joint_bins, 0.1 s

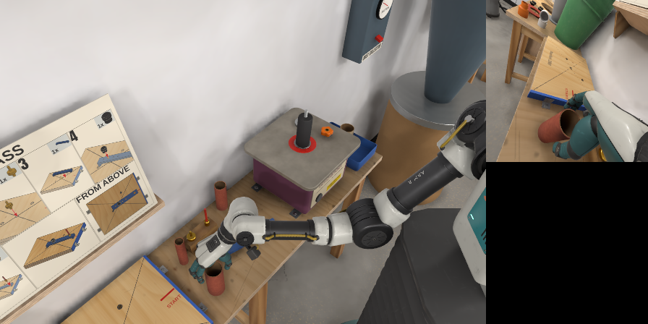R joints 30 -6 65 11 -61 -27, 597 -136 97, 0 0 -100, 90 43 0, 66, tips 14 6 124, 24 87 126, 6 87 125, -10 40 66, -21 40 59. Torso joints 453. Base. Camera 483 403 1099, 3 -70 -72, -100 -2 -2

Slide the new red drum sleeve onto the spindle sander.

128 128 128 128 128 128 148 128 128 128 128 128 128 128 128 128 128 128 128 128 128 128 128 128 128 128
